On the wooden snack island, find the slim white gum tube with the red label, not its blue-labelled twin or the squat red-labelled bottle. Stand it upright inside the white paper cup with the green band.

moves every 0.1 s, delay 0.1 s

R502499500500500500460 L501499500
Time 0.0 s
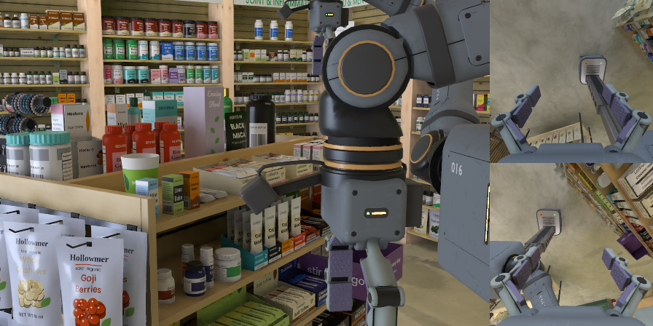C509 R541498549500600500490500599106e612481555 L526555364500600500489500599106e605480356

R499503500500501502460
R495509501501502504460
R487521503503504507460
R479534505505507511460
R471546507507509513500
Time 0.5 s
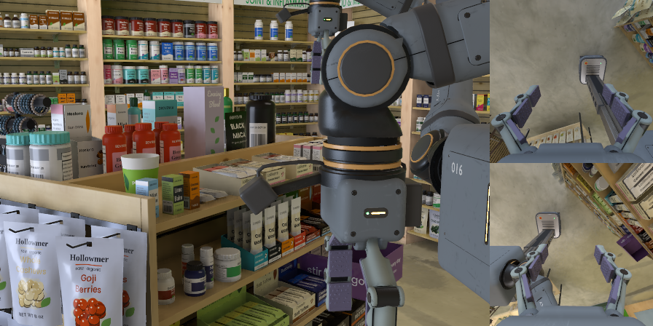C509 R539502549496600502492498600077e613483557 L526555364500600500489500599106e605480356

R466554508509511514500
R463558509511513513500
R462559508512514512500
R463560508513515512500
R464560507514515512500
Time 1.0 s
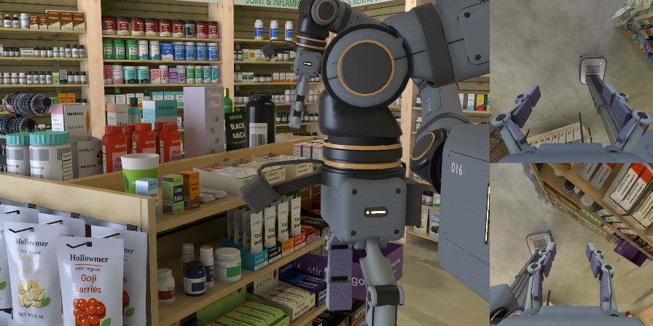C509 R526523552481597516509485599056e608496570 L526555364500600500489500599106e605480356

R465560506514515512500
R465560507514515512500
R466561507513515513500
R466562507512516514500
R466562507510516516500e459568508
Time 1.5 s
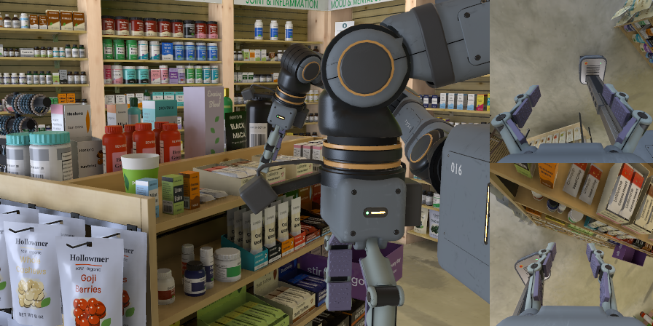C509 R511546555472589537531472591056e591516582 L526555364500600500489500599106e605480356

R468562507509516517500e474550503
R469562508507514519500e481540501
R471561509506513520500e490537500
R472561510504511521500e494555497 Le497499501
R473560510503510522500e498581491
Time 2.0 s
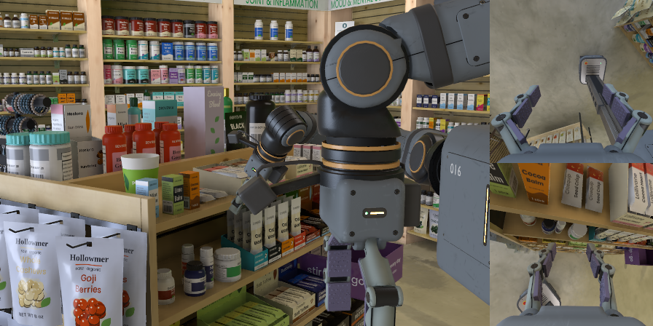C509 R498570558461576552554473580056e579536584 L526555364500600500489500599106e605480356

R474559510501509523500 L502500500
R475557511501508523500
R479552510501506522500
R483546509501505520500
R488537507501503516500
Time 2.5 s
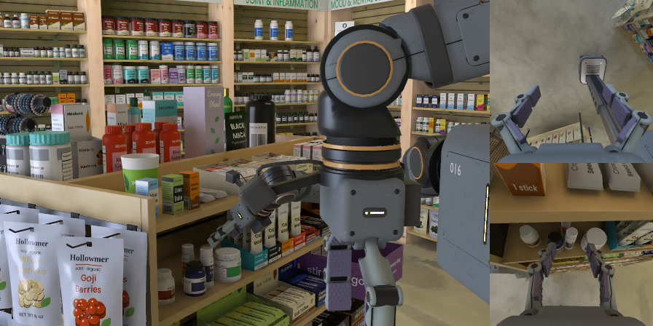C509 R487591561446562557568491573056e581568578 L526555364500600500489500599106e606480356

R493527505501502512500
R496517503
hold
hold
hold
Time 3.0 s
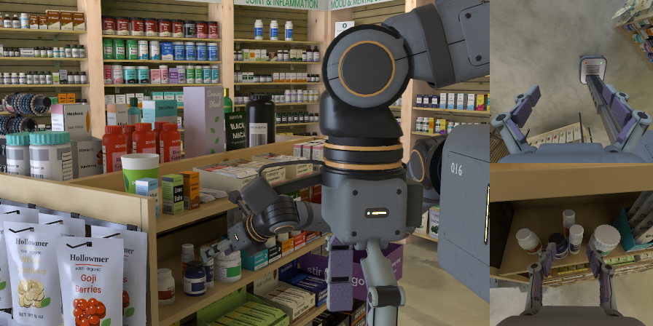C509 R484600562440555559570500571056e587582571 L526555364500600500489500599106e605480356

hold
hold
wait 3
R502498501
hold
hold
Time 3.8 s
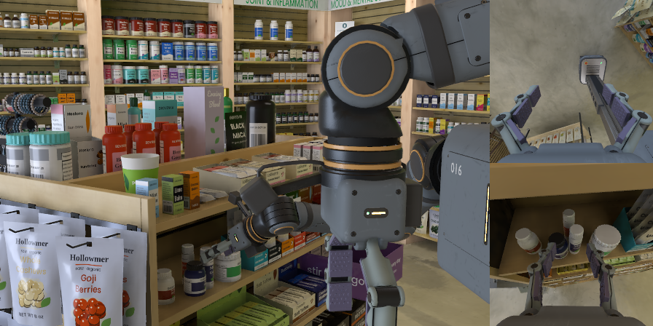C509 R484600563440555559570500572056e587582571 L526555364500600500489500599106e605480356

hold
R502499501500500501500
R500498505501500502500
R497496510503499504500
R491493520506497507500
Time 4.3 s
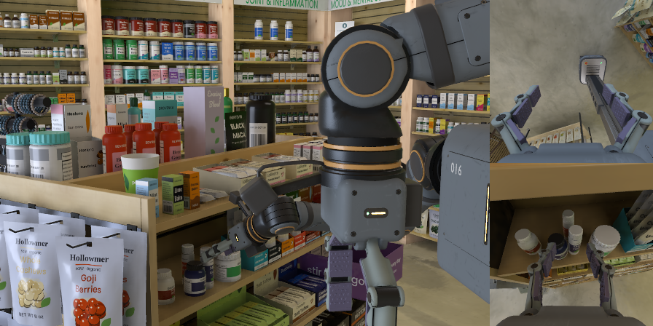C509 R484600563440554559570500572056e587581572 L526555364500600500489500599106e605480356

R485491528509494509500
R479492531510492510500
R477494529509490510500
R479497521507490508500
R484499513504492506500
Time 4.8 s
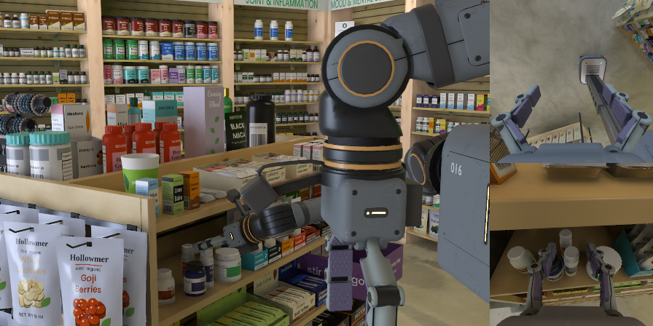C509 R477598573429540559564500577056e587566580 L526555364500600500489500599106e605480356

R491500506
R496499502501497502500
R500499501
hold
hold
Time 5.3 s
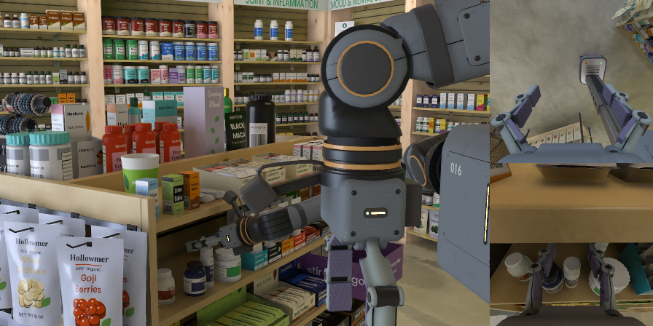C509 R473598575424535555559500581056e587561581 L526555364500600500489500599106e605480356

hold
R502496501500501500494
R503493502501502501500
R506488507503505504500
R510486514506508507500
R514488524508511509500
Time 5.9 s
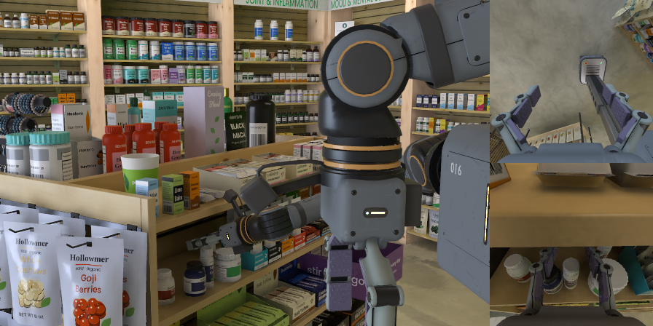C509 R474597576425534557560500580050e586560582 L526555364500600500489500599106e605480356

R517493533508513509500
R517500538507513507500
R515506540504512505500
R509511537501510501500
R504513532497507498500
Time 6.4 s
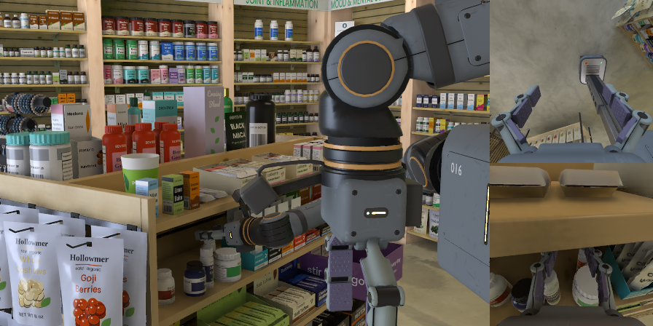C509 R478596588432521570572500570050e588561581 L526555364500600500489500599106e605480356

R500514524495504496500
R498513516495501495500
R497510509496500496500
R498507505497499497500
hold
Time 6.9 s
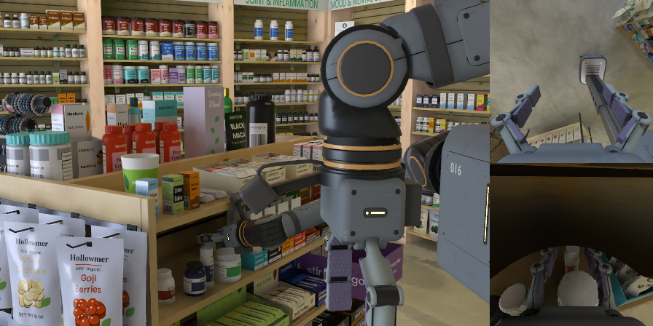C509 R478601597437527573575500566050e588562581 L526555364500600500489500599106e605480356

R501501501
hold
hold
hold
R502498499500500500473
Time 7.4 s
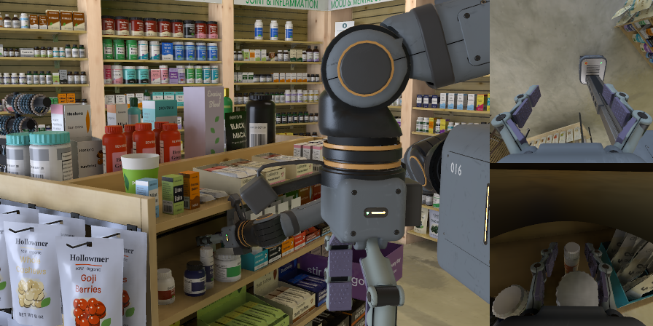C509 R477602598437529572575500566050e588562581 L526555364500600500489500599106e605480356

hold
hold
hold
hold
R501499500
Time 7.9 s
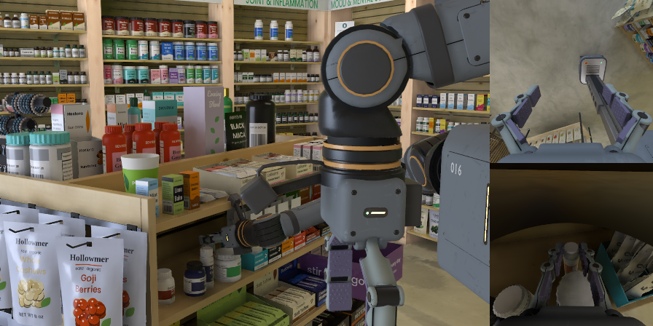C509 R477602598437529572575500566029e588562581 L526555364500600500489500599106e605480356

hold
R502499500500500500492
R501497499
R500494497501499501500
R496488491504497504500
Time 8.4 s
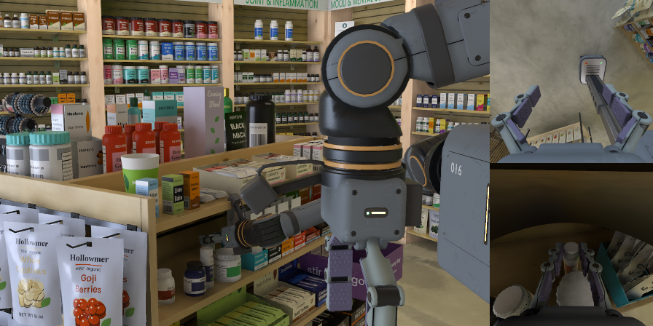C509 R477602598437529572575500566028e588562581 L526555364500600500489500599106e605480356

R492479483509494508500
R487476473512491511500
R483475463514490514500
R480478456513489513500
R478480451510489512500
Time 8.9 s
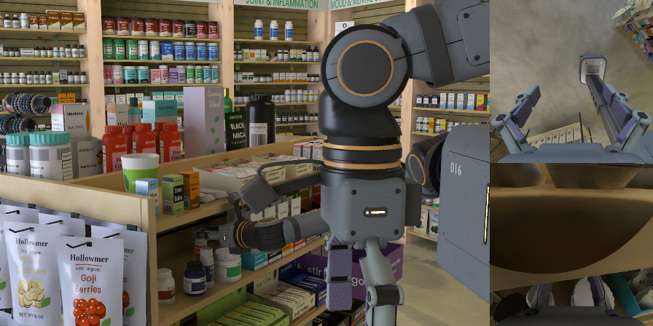C509 R473595590428514568569500572028e589571578 L526555364500600500489500599106e605480356

R477481448507488509500
R477480447505488506500
R481479448502489503500
R487479450501490500500
R495482454499491498500
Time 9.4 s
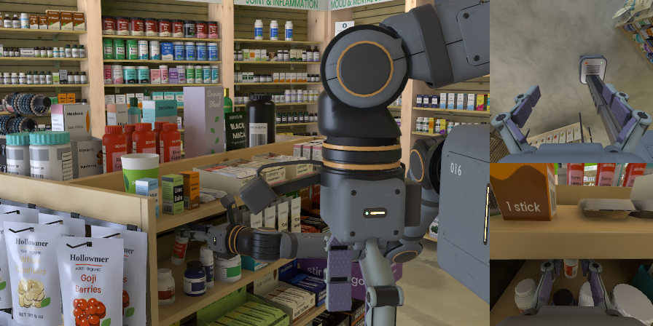C509 R464588570419501558558500581028e589592562 L526555364500600500489500599106e605480356

R503485459498492496500
R509490465496493494500
R513494469494494491500
R514501474493495489500
R513510478493495488500
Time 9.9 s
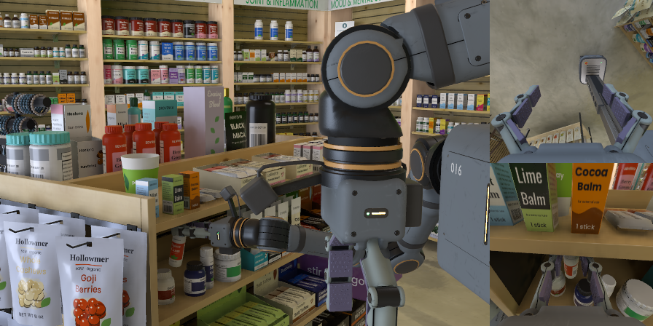C509 R466584556414510550550500586028e588597557 L526555364500600500489500599106e606480356

R510519483493496489500
R507525489494496490500
R504529493495497492500
R503531496497497494500
R503530498498498496500
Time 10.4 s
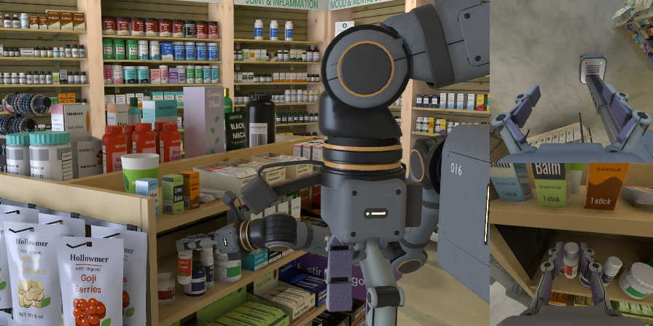C509 R469592550414525544546500589028e590597557 L526555364500600500489500599106e605480356

R503528499498498497500
R503522499
R502515499
R502509499
R502504499500500499500
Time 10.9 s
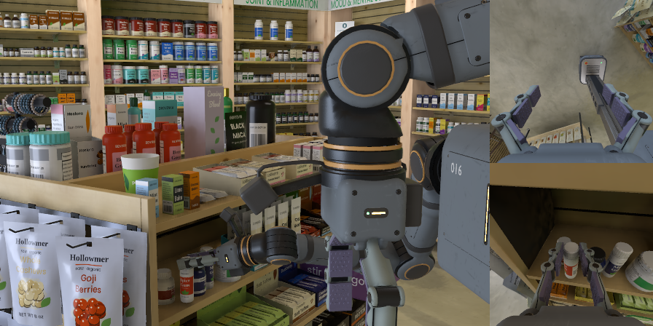C509 R469601550414529542544500590028e593599554 L526555364500600500489500599106e605480356

hold
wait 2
R501499501
hold
R501499501500500500512
hold
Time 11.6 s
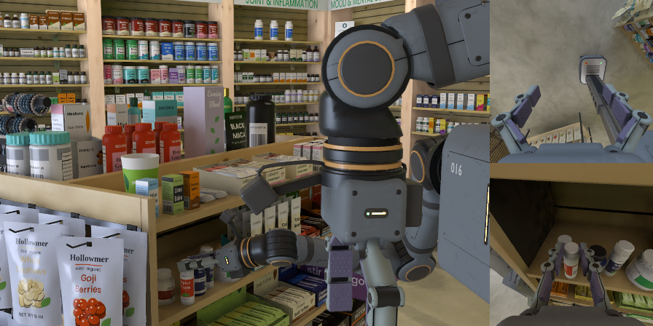C509 R469602549414529542544500590028e593600554 L526555364500600500489500599106e605480356

hold
hold
hold
R501499500499500498500
R501498500497500495500
R501497500495500491500
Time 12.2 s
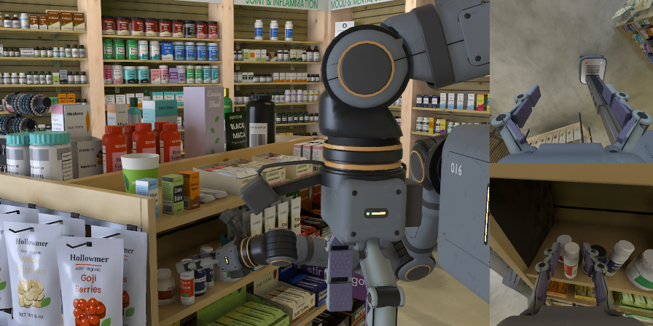C509 R469602549414530542544500590040e593599554 L526555364500600500489500599106e605480356

R500497500493501487500
R500496501491501483500
R500496501490501480500
R500496501489500478500
R500496500488500477500
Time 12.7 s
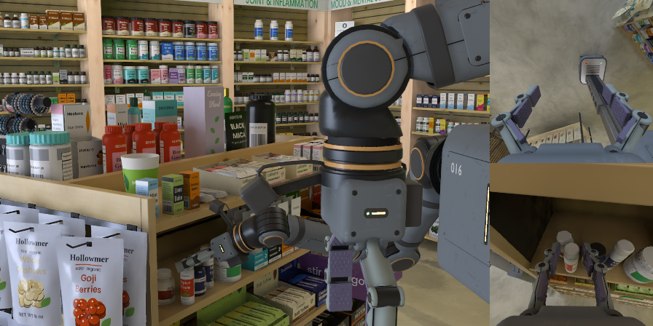C509 R469601550423550539545500589040e586596558 L526555364500600500489500599106e605480356

R501495500488500477500
R501495500489500480500
R501496500491500483500
R501497500494500488500
hold
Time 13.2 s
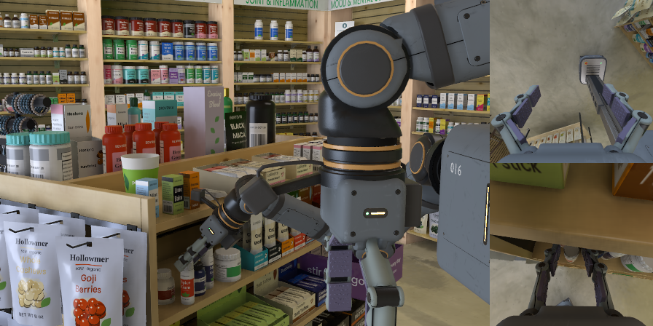C509 R468600550440574531545500589040e573591560 L526555364500600500489500599106e606480356

hold
hold
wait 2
R501499500500500500482
hold
hold
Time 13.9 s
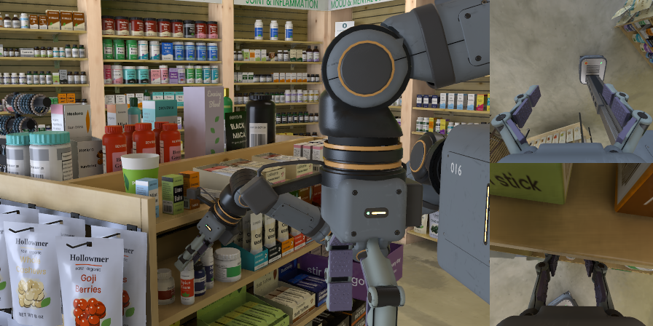C509 R468600550443577529545500589040e570591558 L526555364500600500489500599106e606480356

hold
hold
hold
hold
hold
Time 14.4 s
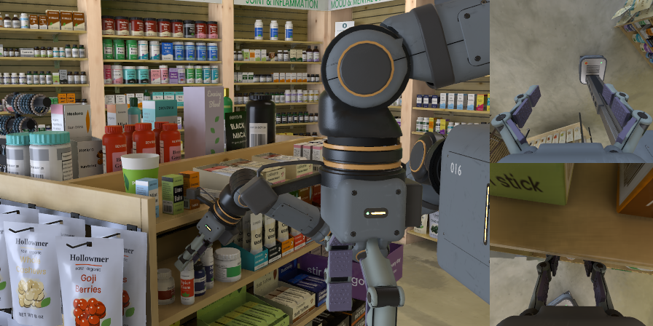C509 R468600550443577529545500589033e570591558 L526555364500600500489500599106e606480356

hold
hold
R502499500500500501492
hold
R502497500
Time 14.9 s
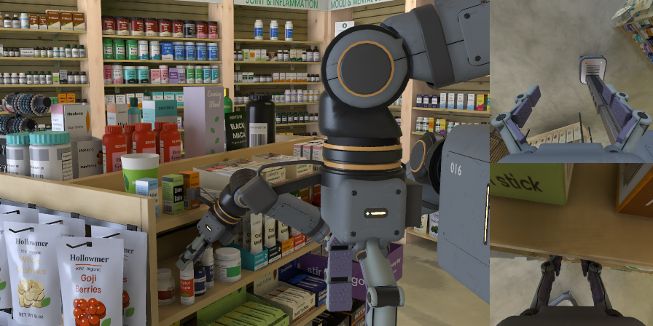C509 R468600550443577529545500589029e570591558 L526555364500600500489500599106e606480356

R503494499500500500500
R506488496498501499500
R511480491495501497500
R515469485490501495500
R520457479486501494500
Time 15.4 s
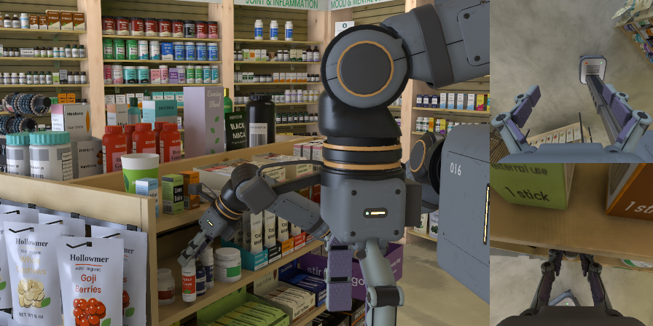C509 R470597548444578528546502589029e570590559 L526555364500600500489500599106e606480356

R521446477482500493500
R521438477481498493500
R516433480480496494500
R510430484481495497500
R503428489481493500500
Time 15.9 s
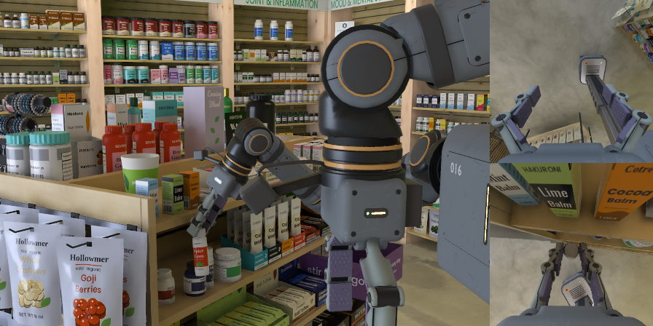C509 R476576540451587508545518587029e562578566 L526555364500600500489500599106e606480356

R497427493482491503500
R492427498483490505500
R487427502484489508500
R483429506486489510500
R478430509487488512500
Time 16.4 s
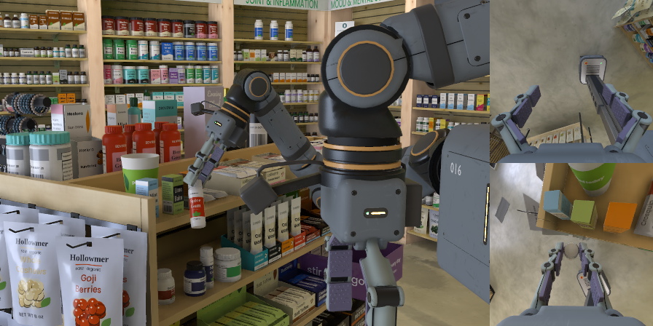C509 R474549538448584482534539585029e553565567 L526555364500600500489500599106e606480356

R473433513490488514500
R469436516494488515500
R465440520500490516500
R461445524507491517500
R460452526513493515500
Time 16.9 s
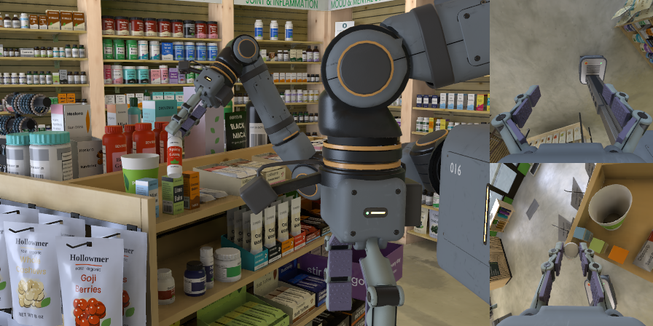C509 R463525544440572465513552585029e541554561 L526555364500600500489500599106e606480356

R462461527519496512500
R466470526522498508500
R472478523525501504500
R476484521525502501500
R480490519526503498500
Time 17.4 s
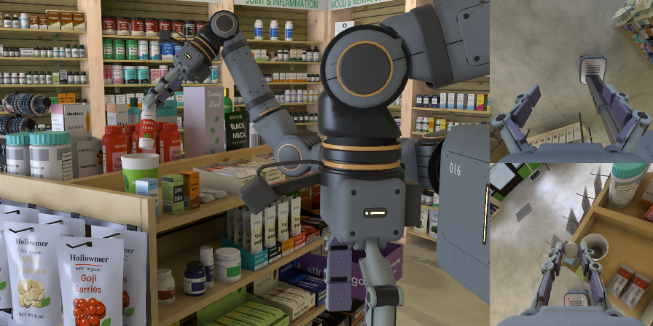C509 R449512554432570478502532595029e530540549 L526555364500600500489500599106e606480356

R484496516524503496500
R488503514523504495500
R492507510518503496500
R495511507
R498510503
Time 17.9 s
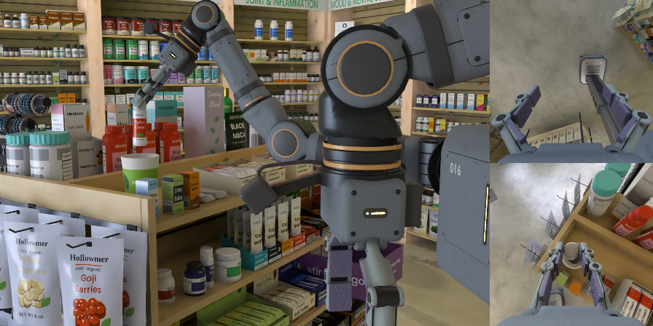C509 R442511560435576502506503600029e526532540 L526555364500600500489500599106e606480356

hold
R502503501
hold
hold
hold
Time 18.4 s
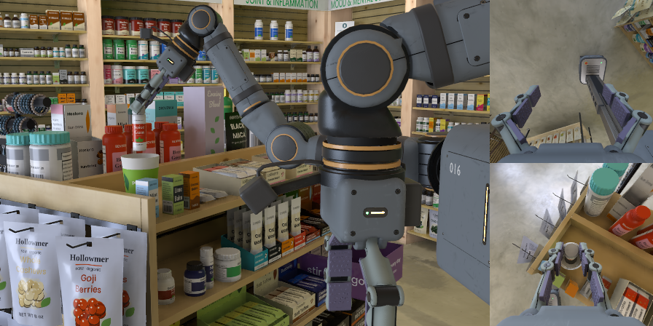C509 R442514560436576504507500600029e526534540 L526555364500600500489500599106e606480356

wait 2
R501505500
R501512500
R500526500
R499538500
R499548500
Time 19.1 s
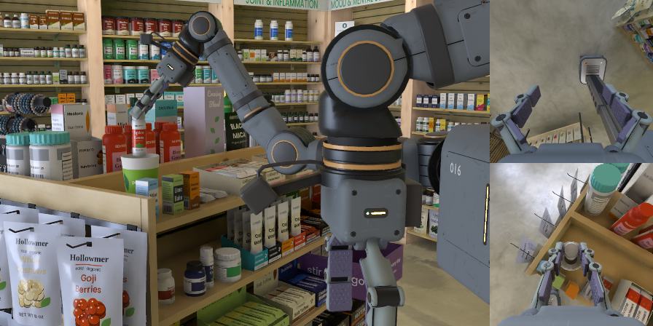C509 R442518560436576504507500600029e526537541 L526555364500600500489500599106e606480356

R499553500
R500552500
R501549500
R502541500
R503533499
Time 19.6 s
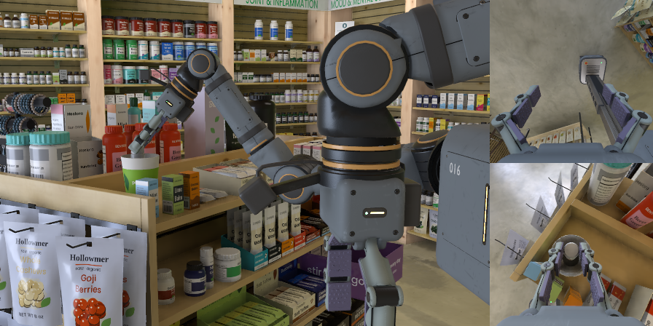C509 R441538560436576504507500600029e530553546 L526555364500600500489500599106e606480356

R502523499
R502515499
hold
R502503500
hold
